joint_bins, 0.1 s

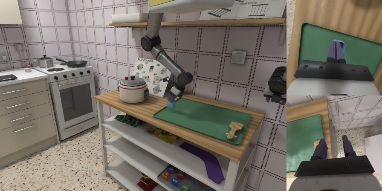R joints 41 42 -98 100 -11 -39 -99, 437 -147 1069, 62 34 -71, 48 -88 -1, 45. L joints 3 41 -70 94 24 -87 7, 146 303 946, -29 40 -87, 81 58 0, 2. Torso joints 737. Base. Camera -420 -624 1372, 35 87 -35, 93 -37 0

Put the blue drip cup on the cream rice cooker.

128 128 128 128 128 128 128 123 124 138 123 143 122 127 129 0 128 128 128 128
